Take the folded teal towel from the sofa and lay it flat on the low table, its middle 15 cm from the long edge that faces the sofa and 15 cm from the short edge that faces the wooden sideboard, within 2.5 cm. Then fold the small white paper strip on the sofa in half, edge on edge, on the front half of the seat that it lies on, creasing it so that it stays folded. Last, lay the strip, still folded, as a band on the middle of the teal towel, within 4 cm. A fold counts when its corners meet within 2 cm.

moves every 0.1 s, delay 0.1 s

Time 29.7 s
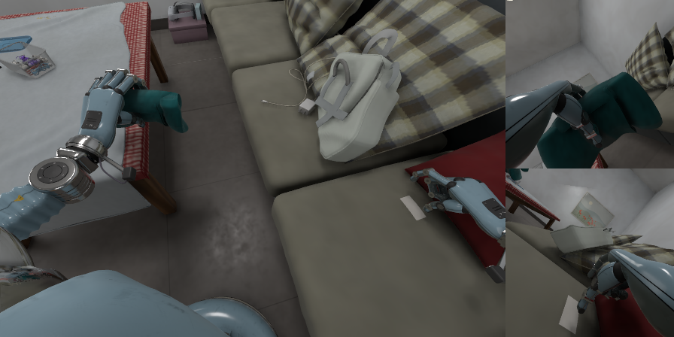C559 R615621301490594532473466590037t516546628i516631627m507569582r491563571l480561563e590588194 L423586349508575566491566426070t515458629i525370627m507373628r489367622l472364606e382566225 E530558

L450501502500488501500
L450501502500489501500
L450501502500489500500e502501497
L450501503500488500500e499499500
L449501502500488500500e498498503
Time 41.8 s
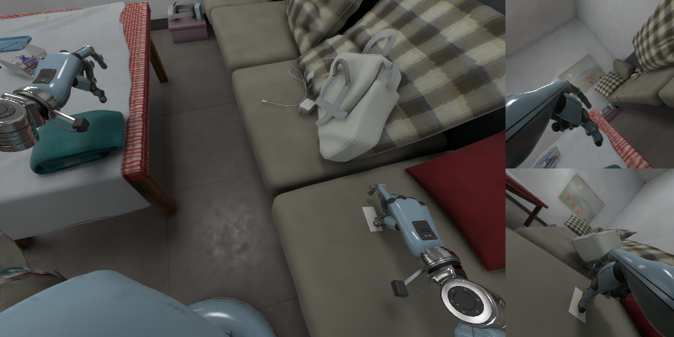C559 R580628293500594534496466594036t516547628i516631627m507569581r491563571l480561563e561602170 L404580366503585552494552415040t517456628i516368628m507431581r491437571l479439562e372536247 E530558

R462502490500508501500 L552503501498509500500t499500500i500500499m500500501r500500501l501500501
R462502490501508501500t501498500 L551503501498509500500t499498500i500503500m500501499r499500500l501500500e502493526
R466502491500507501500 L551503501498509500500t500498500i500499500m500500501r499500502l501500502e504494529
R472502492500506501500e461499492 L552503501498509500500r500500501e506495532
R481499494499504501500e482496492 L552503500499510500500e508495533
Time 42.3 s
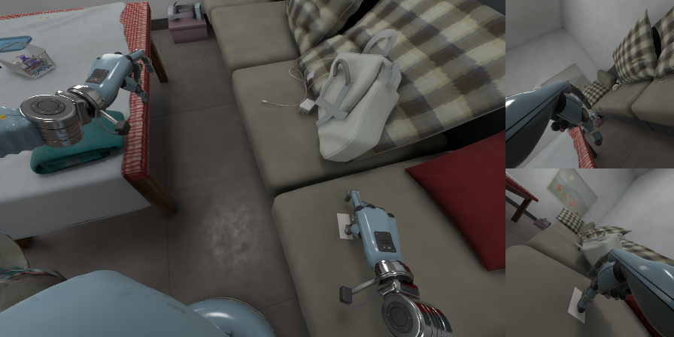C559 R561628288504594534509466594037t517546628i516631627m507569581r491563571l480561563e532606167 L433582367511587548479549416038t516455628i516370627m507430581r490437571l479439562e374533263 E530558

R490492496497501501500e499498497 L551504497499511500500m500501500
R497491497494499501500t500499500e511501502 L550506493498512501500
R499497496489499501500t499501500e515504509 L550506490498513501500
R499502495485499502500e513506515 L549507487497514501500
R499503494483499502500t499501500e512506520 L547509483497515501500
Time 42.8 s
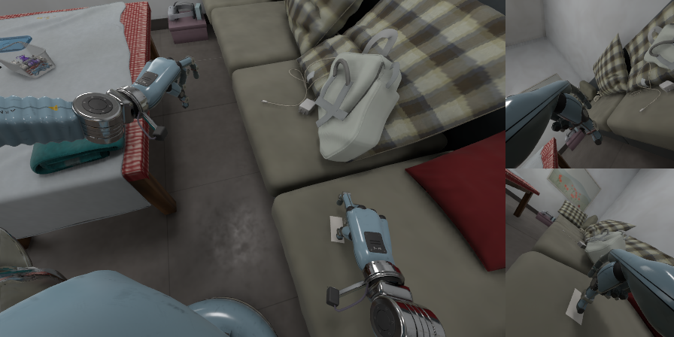C559 R557627285503598521511479597038t517545628i516631627m507569581r491563571l480561563e536607170 L462585363520588542460547421038t516454628i516369627m507431582r491437572l480439563e380530280 E530558

R500503494485499502500e511506520 L545510478498516502500
R500502495489499501500 L542511475498517502500
R500501497493499501500 L540511472497517502500
L537511469497518502500e510500517
Re500500501 L535513468497518502500e510503515
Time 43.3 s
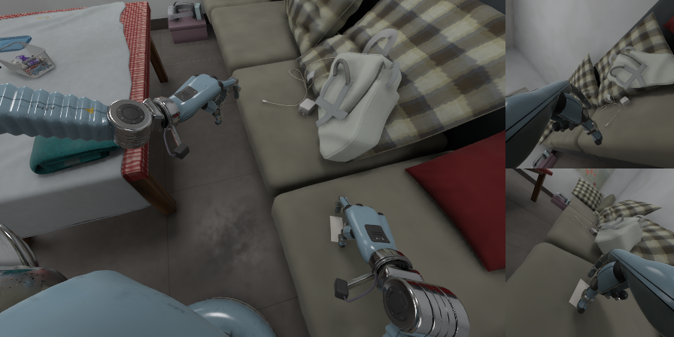C559 R556628282500600500510500600037t517546628i516631627m507569581r491563571l480561563e540609177 L486591349527591531436541435038t516454628i516369627m507431582r491437572l480439563e387529291 E530558

Re499500500 L534513467497518502500e509510514
L534513467497518502500e510516512
L534512468497518502500e510518513
L530510472497516501500e511516513
L522507479498512501500
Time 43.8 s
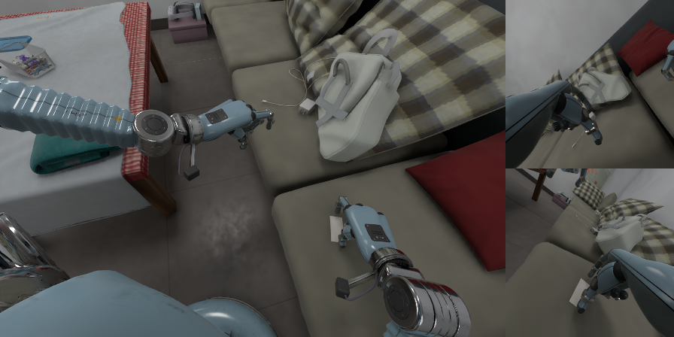C559 R556628282500600499510501600037t517546628i516631627m507569581r491563571l480561563e540609177 L503598332530594518418535456038t516454628i516369627m507431582r491437572l480439563e392535297 E530558

L514505487499507501500
L506502494499503500500
hold
L500499500
hold
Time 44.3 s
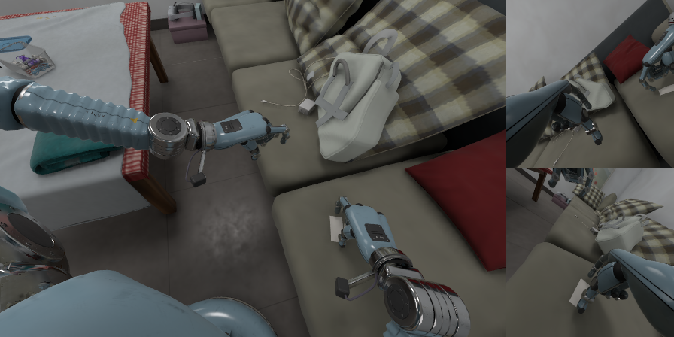C559 R556628282500600500510501600037t517546628i516631627m507569581r491563571l480561563e540609177 L509601325531594512412534465038t516454628i516369627m507431582r491437572l480439563e395538300 E530558

hold
hold
R501503500500503499500e498500497
R501507499500505499500e496499495
R501510499500504500500e498498493
R501511500501502500500e502498493
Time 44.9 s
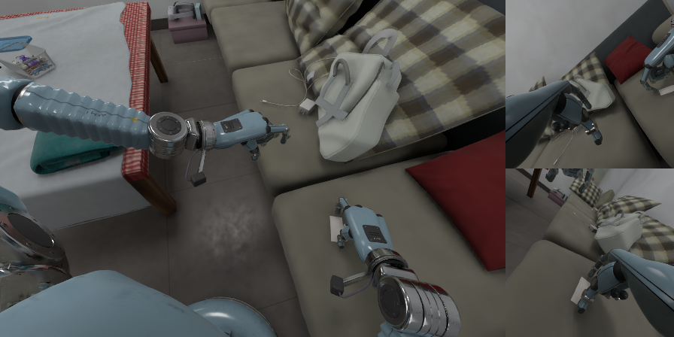C559 R557631282500600499515500599037t517546628i516631627m507569581r491563571l480561563e539608175 L509601326531594512412534465038t516454628i516369627m507431582r491437572l480439563e395538300 E530558

R500507500e502499495
Re501500498
R500503499t500512500i500487501
hold
Rt500512499
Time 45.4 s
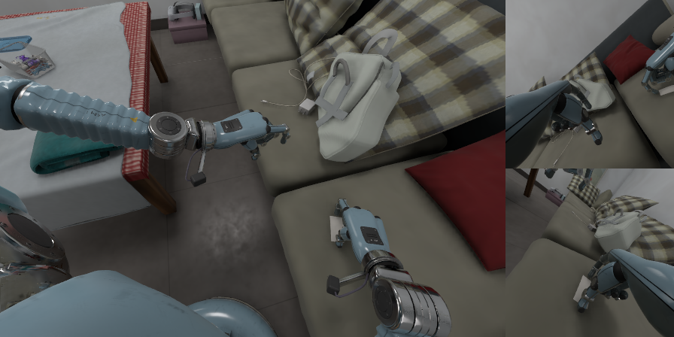C559 R557632282501600501515499599031t517550628i516627627m507569581r491563571l480561563e540608174 L509601326531594512412534465038t516454628i516369627m507431582r491437572l480439563e395538300 E530558

Rt499511499i500488500
Rt499511499i500488500
Rt499511501i500488500
Rt499510499i500495500
Rt499504501i501495501
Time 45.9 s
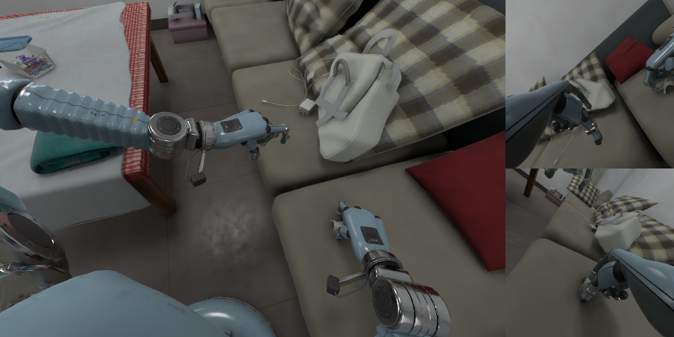C559 R557632282501600501515499599007t517567628i516611627m507569581r491563571l480561563e540608174 L509601325531594512412534465038t516454628i516369627m507431582r491437572l480439563e395538300 E530558

Rt499504498
Rt499504500i501497500
Rt499505499i501495499m501500496r500500497l500500497
Rt499507499i501493499m501499496r500499496l501500496
Rm501499496
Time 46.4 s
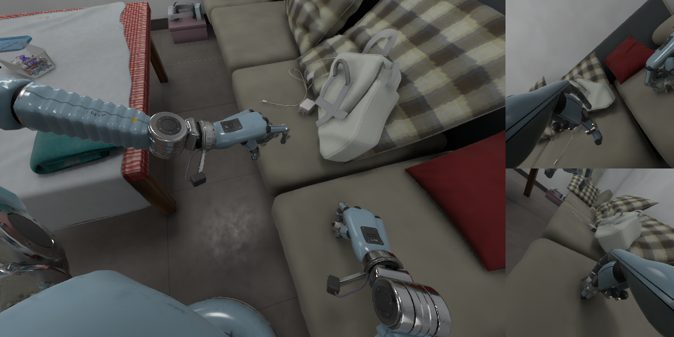C559 R557632282501600501515499599000t518572627i517606626m507568581r491563569l479561560e540608174 L509601326531594512412534465038t516454628i516369627m507431582r491437572l480439563e395538300 E530558

R500502500t499504498i500496500r500500496l501500496
R500501500t499503497i500497500m501499496r499500496
Rt498505498i500493500m501499496r499500496l501500497
R500501500500501500500t497502500i500495500r499500498l500500499
Rt497500501i499501500m501501499r500500502l501500502
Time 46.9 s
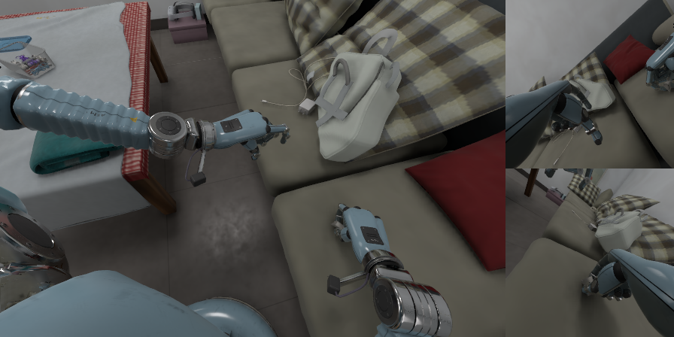C559 R557632282501600500515500599000t519579625i517601626m507566580r491562564l479561556e540608174 L509601325531594512412534465038t516454628i516369627m507431582r491437572l480439563e395538300 E530558

Rt497492502i499509501m500502501r500499504l501500505
Rt498493501i499510501r500500503l501500505
R500501499t497493500i499508501m500501501r500500503l501500505
Rt497492499i499506501l501500502
Rt498497497r500501502l501500502
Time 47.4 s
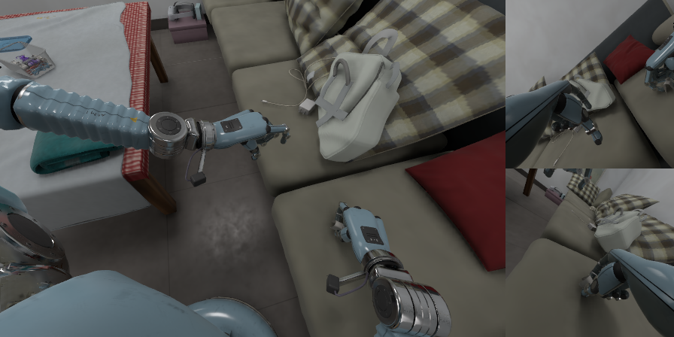C559 R557632282500600500516500599001t517572626i516610627m507568581r491561570l479561562e539608174 L509601325531594512412534465038t516454628i516369627m507431582r491437572l480439563e395538300 E530558

Rt500499499i500504500
Rt500500501r499501501
Rt500499503r499501501
Rt499488501i500509500
R500501500t500493498i500506500
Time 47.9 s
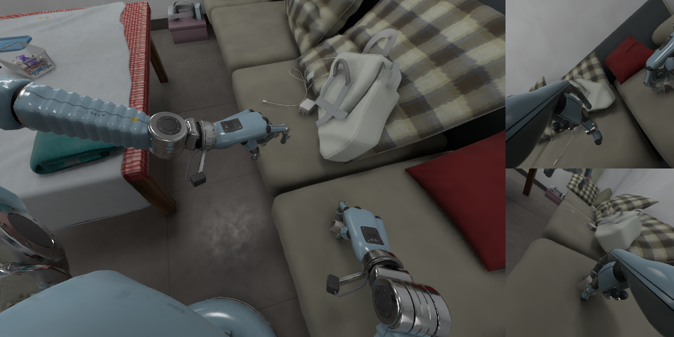C559 R557632282500600500516500599007t517568628i516613627m506570582r490562571l479561563e539608174 L509601325531594512412534465038t516454628i516369627m507431582r491437572l480439563e395538300 E530558

Rt499493498i500506501
Rt500497498
R500499499t499497500i500504501
R500498499t499497500
R500497500
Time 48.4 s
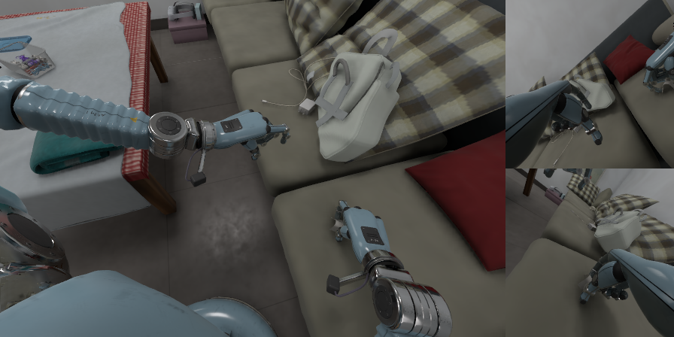C559 R557632282500600500516500599017t517561627i516620628m506570582r490563571l479561563e539608174 L509601325531594512412534465038t516454628i516369627m507431582r491437572l480439563e395538300 E530558

R500496500i500499500
R500496500i500498500
hold
Ri500498500
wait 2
R500498501500502500500t499504500i500495500
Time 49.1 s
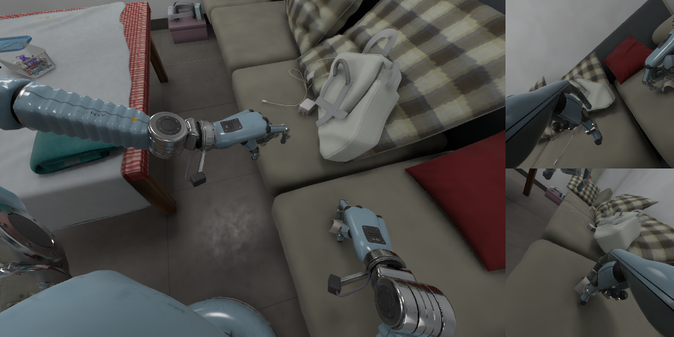C559 R557630282500600500516500599017t517560627i516619628m506569582r490563571l479561563e540608175 L509601325531594512412534465038t516454628i516369627m507431582r491437572l480439563e395538300 E530558

R499497502500504500500t499502500i500498500l501500499
R499497502500505500500t499503500i500498500m501499496r500500497l501500497e493501504
R499497502500506500500t499500500i500499500m501500500r500501500l501500500e496501503
R499497502500506500500t499501500i500497500m501499497r500500498l501500498e498501502
R499498501500505500500t499500500i500499500m500499500r500501502l501500501
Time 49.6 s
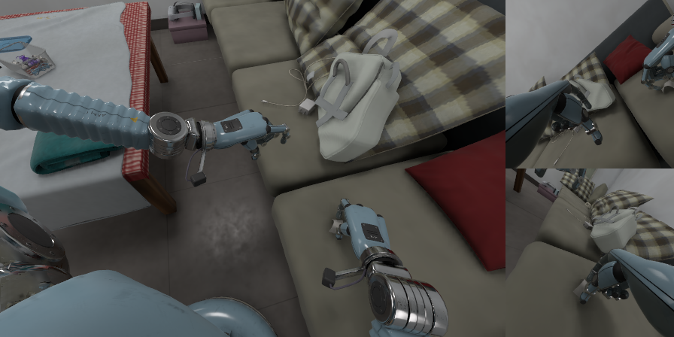C559 R557629283500600500524500597014t517562627i516616628m507569581r491562570l479561561e537609177 L509601326531594512412534465038t516454628i516369627m507431582r491437572l480439563e395538300 E530558

Rt499501499i500498499m500499497r500500498l501500499
R500500500t499500500m500499500r500501501l501500501
Rt499501500i500497500m500499497r500500498l500500499
Rt499505499i500497500m500500501r500500502l500500501
Rt499504499
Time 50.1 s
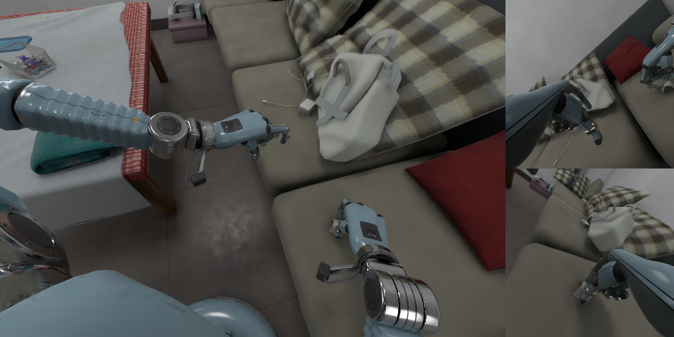C559 R556629283500600500528500596011t517562627i516612627m507569581r491563570l479561561e536609178 L509601326531594512412534465038t516454628i516369627m507431582r491437572l480439563e395538300 E530558

Ri500499500
Rt499501500i500498500m501499500r499501500
Rt499501500i500497500m501499497r499500497l501500498e506500499
R500499500t499505502i500498500m500499500r499500500l501500500e510499498
Rt499502500i500498500m500499499r500500499l501500500e508499498
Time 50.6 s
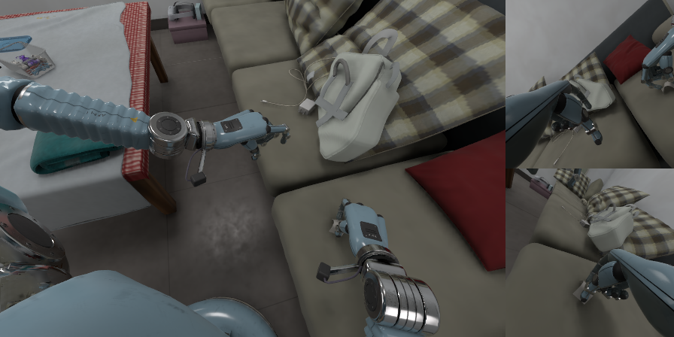C559 R556629283500600500528500596007t517566627i516609627m507569581r490563570l479561561e537609177 L509601325531594512412534465038t516454628i516369627m507431582r491437572l480439563e395538300 E530558

Rt499501500i500499500m500500501r500501501l501500501
Rt499500500m500501500
Rt499504499i500498500
Rt499504500m500500499
Rt498501500m501499496r500500497l501500498
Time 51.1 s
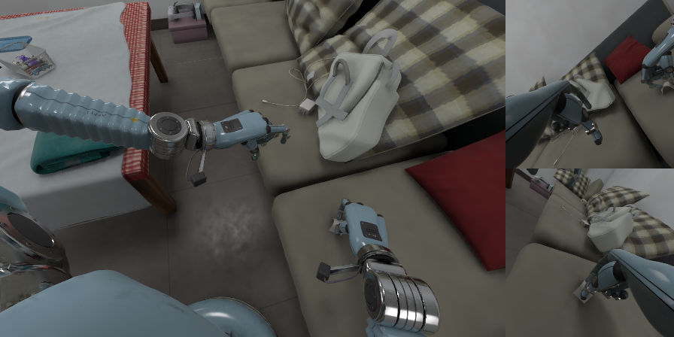C559 R556629283500600500528500596001t518571627i517608627m506569582r491563571l479561562e539609177 L509601326531594512412534465038t516454628i516369627m507431582r491437572l480439563e395538300 E530558

Rt499501499m500500499r500500501l501499501
Rt498499500r500500501l501499500
Rt499503498i501492499m501501497r500500499l501500499
Rt499505498i501490499m501499496r500500496l501500496
R500499500t499506498m501499496
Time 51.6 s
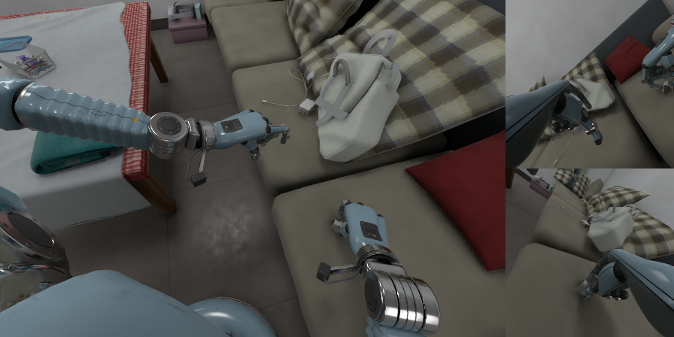C559 R556629283500600500528500596000t518575626i517604627m507568580r491563570l480561561e539609177 L509601326531594512412534465038t516454628i516369627m507431582r491437572l480439563e395538300 E530558

R500498500t498504498i500494499m500499496r500500496l501500496
R500497500t498504499i500495499r499500496l501500497
Rt498504499m500499496r499500496l501500497
R500498500m501499496r499500496l500500497
R500498500m501499496r500500496l500500497
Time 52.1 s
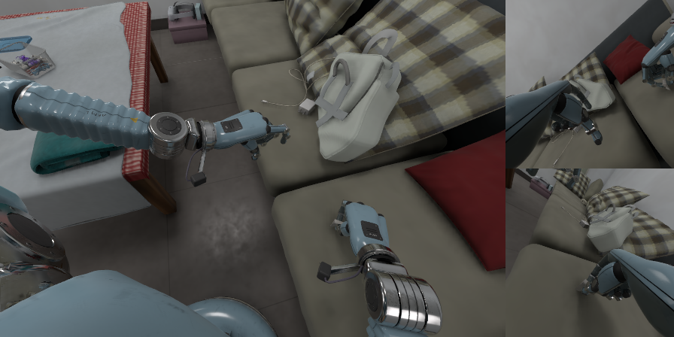C559 R556628283500600500528500596000t518579626i518598626m507569579r491562564l479561555e539609178 L509601326531594512412534465038t516454628i516369627m507431582r491437572l480439563e395538300 E530558

R500498500m501499496r500500496l500500497
R500498500l500501497
Rt498503499m500499496r499501498
Rl500501498
Rr499502499
Rm501499496r500502499
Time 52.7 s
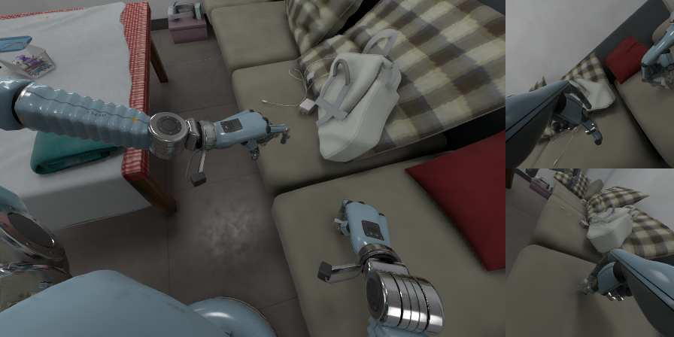C559 R556627283500600500528500596000t519580625i518597626m507569578r490563559l478563551e539609178 L509601326531594512412534465038t516454628i516369627m507431582r491437572l480439563e395538300 E530558

Rr500502499
Rr500502499
R499500499501500500500m500499496
R499499499504500499500
R500499499508500498500
R500500499512500497500m501499496
R499501498516500496500
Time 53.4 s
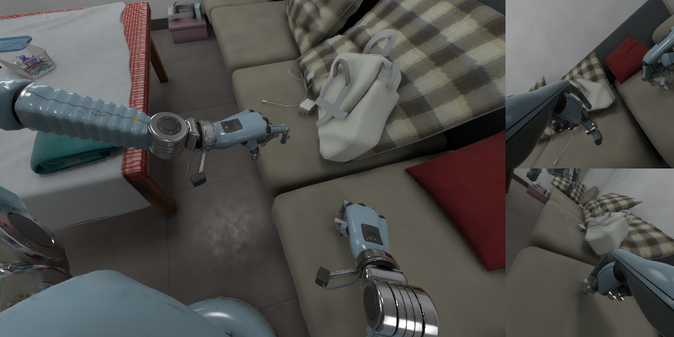C559 R556627284503600508528491596000t518580625i518597626m507570577r490565558l478563551e538608174 L509601326531594512412534465038t516454628i516369627m507431582r491437572l480439563e395538300 E530558

R499501496518500495500
R499501496518500495500m500499496
R499501496517500495500
R499501496518500495500
R499501496518500496500
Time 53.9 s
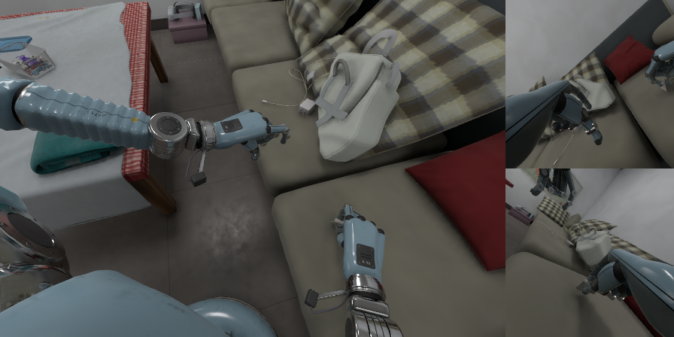C559 R556627283513589543525455586000t518580625i518597626m507570576r490565558l478563551e527601158 L509601326531594512412534465038t516454628i516369627m507431582r491437572l480439563e395538300 E530558

R499502497516500496500m501499496
R499501498513500496500
R500500498509500498500t498503499m500499497
R500500499505500499500t498501500i500499500m500499499r500500502l501500502
Rt498496501i499505501m500498503r500500505l501499503
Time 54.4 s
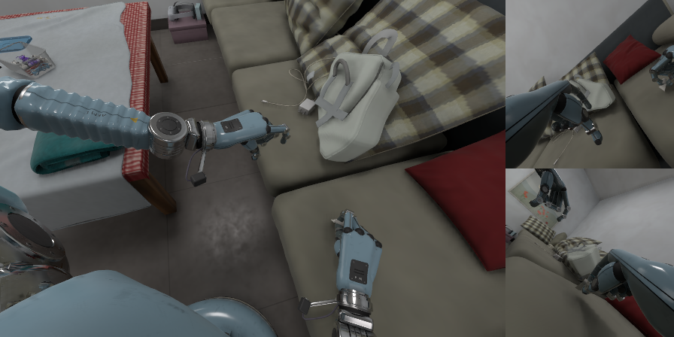C559 R556627283517578560522437575000t518580625i518597626m507570575r490565558l478563551e523600157 L509601326531594512412534465038t516454628i516369627m507431582r491437572l480439563e395538300 E530558

R499502497t498493501i499508501m500499505r500497510l502498510
R498504493t498492501i499511501m500499505r500499511l501499506
R498505491t498492501m500499504
R497504490t499495501m500500502r500500503l501500502
R496502487t500499501r500500502l501500502
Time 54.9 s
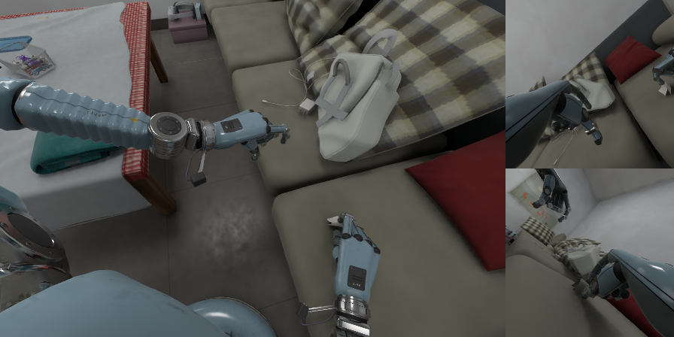C559 R555629280518577561521437574001t516571627i517609627m507569581r491563570l479561559e522599155 L509601326531594512412534465038t516454628i516369627m507431582r491437572l480439563e395538300 E530558

R496499485499500500500t500499500l501500502
R496496485497500501500t500500499l501500502
R497491489495500501500t500502498
R499486497493500502500t500503499
R501484503490500503500t499501499
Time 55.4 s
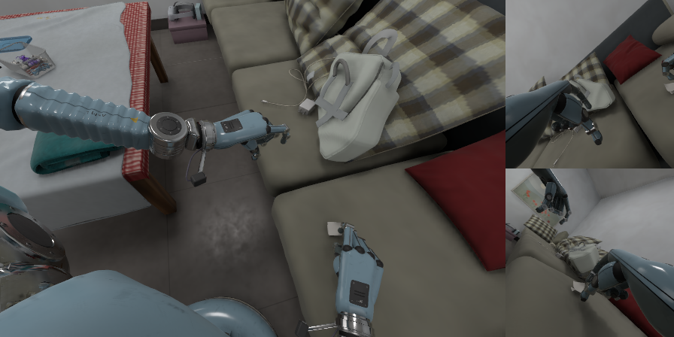C559 R553627273517581556522442578005t517569627i517609627m506570581r491563572l480561562e520594149 L509601326531594512412534465038t516454628i516369627m507431582r491437572l480439563e395538300 E530558

R501484505491500503500
R501487503493500502500
R501493501496500501500t499500500
hold
R500499500
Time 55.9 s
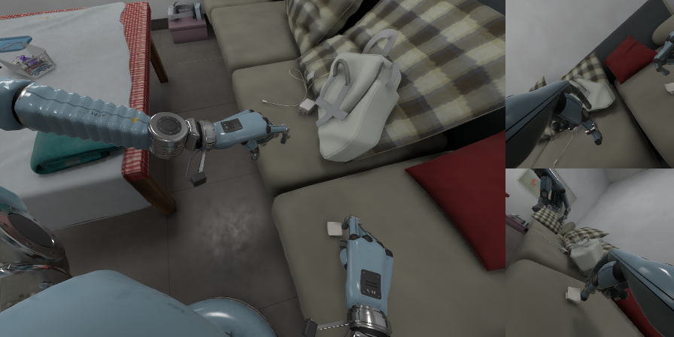C559 R554621274513588545525453585004t517569627i517609627m506570581r491563572l480561562e524594148 L509601326531594512412534465038t516454628i516369627m507431582r491437572l480439563e395538300 E530558

hold
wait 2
R504503508
R509506516
R511509519
R511510517
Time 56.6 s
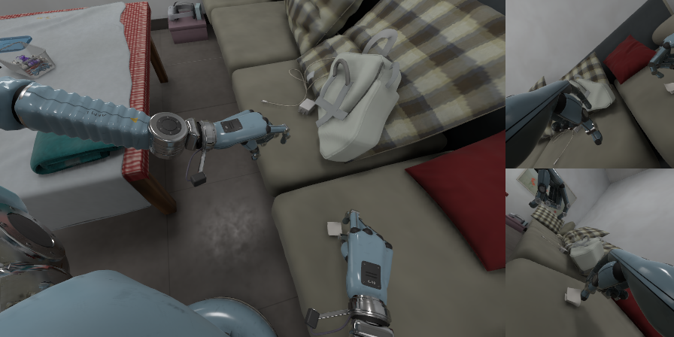C559 R556622279513588545525453585004t517569627i517609627m506570581r491563572l480561562e526597152 L509601326531594512412534465038t516454628i516369627m507431582r491437572l480439563e395538300 E530558

R507511509
R502511501
R500510498
R500508498
R500504498
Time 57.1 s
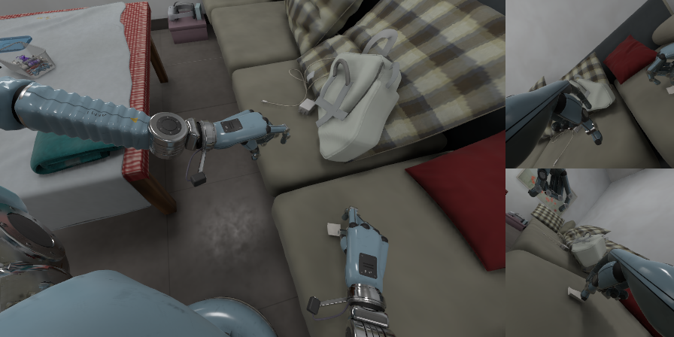C559 R559629282513588545525453585004t517569627i517609627m506570581r491563572l480561562e529600156 L509601326531594512412534465038t516454628i516369627m507431582r491437572l480439563e395538300 E530558

R500500499
R500494500
R500489500
R499487500
R500488500
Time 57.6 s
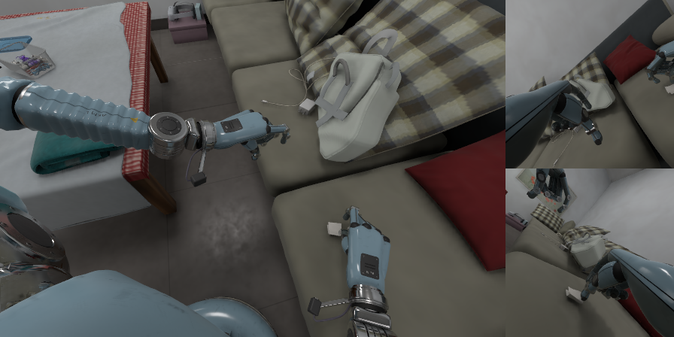C559 R559626281513588545525453585004t517569627i517609627m506570581r491563572l480561562e529600156 L509601326531594512412534465038t516454628i516369627m507431582r491437572l480439563e395538300 E530558

R500492500
hold
hold
hold
R511498495497499500500 L506503490500503501500t500488500i500511500
R524496489494497501500 L513507480500506503500t500498500i500503500m500501499r500500499l500500499
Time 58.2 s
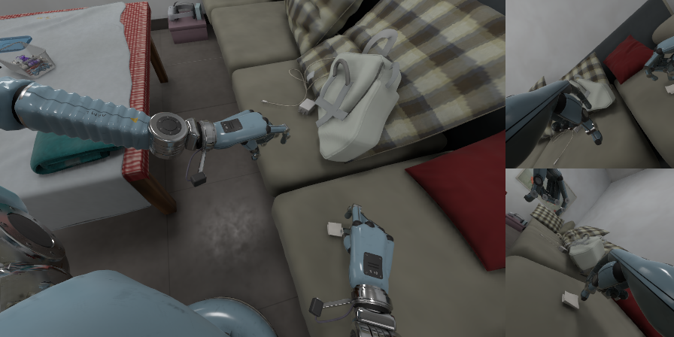C559 R561623281513589544524454586004t517569627i517609627m506570581r491563572l480561562e532599155 L510602324531594512412533467035t517452628i516371627m507431582r491437572l480439563e395539301 E530558

R535495484492495502500 L520510470499509505500t500496500i500503500m500501500l501500500
R543493480490494502500 L524512463499511506500t499496500i500504500
R547492479489494502500 L526513460499512506500t499495500i500505500r499500500l501500500
R547491479489494502500 L527514459499512506500t499495500i500505500
R546492479488495501500 L527514459499512507500t500496500
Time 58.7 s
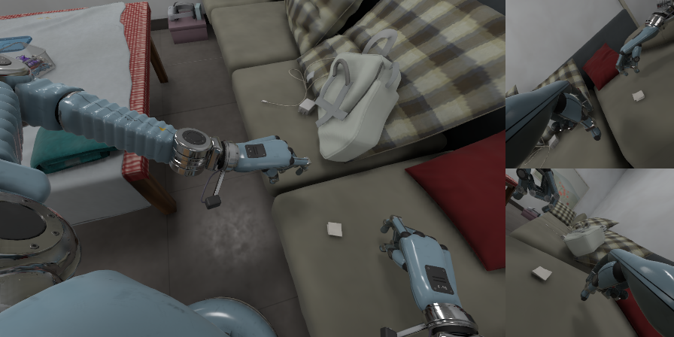C559 R580620270506595529517470594004t517569627i517609627m506570581r491563572l480561562e564586147 L522608306524597506405524483025t516446628i516378628m507431582r491437571l480439563e404544309 E530558

R544492480489495501500 L527514459499512507500t500501500
R535494484492496501500 L527514460498512507500t499499500i500503500m500501497r500500498l501500498e543517520
R524496490494497501500 L528515463498511507500t499497500i500501500m500501500r500499500l501500500e547516519
R513498495 L530515470499510506500t499499500i500502500m500501499r500500499l501500500e550514516
L533514478500508506500t500497499i500499500m500500501r500500501l501500501
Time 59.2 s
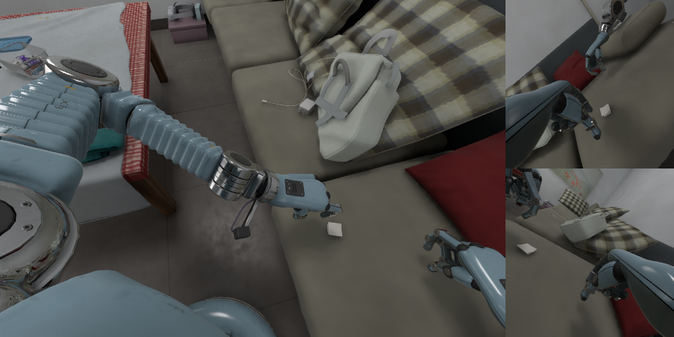C559 R599617261501599514510486599004t517569627i517609627m506570581r491563572l480561562e592552148 L536617284511599500401511504022t516444628i516381628m507431581r491437571l479439562e426554319 E530558

L533513487500506506500t500500499i500501500m500500499r500500499l501500500
L532513493500504505500t500499500i500502500m501501496r500500497l501500497
L527511496500503504500t499498500i500499500m500501500r500500501l501500501
L521508497500503503500r500500501
L512504499
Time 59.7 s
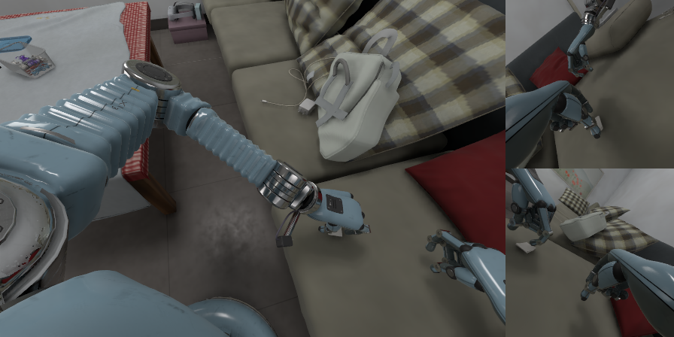C559 R599617261501599514510486599004t517569627i517609627m506570581r491563572l480561562e592550148 L553624278500600500401500514021t517443628i516381628m507431581r491437571l480440562e455558324 E530558

Rt499500500
Rt499500500 L500499500
Rt499500500
Rt499500500
Rt500500499
Rt500500499 L500501500
Rt500501500 L500508500501500501500
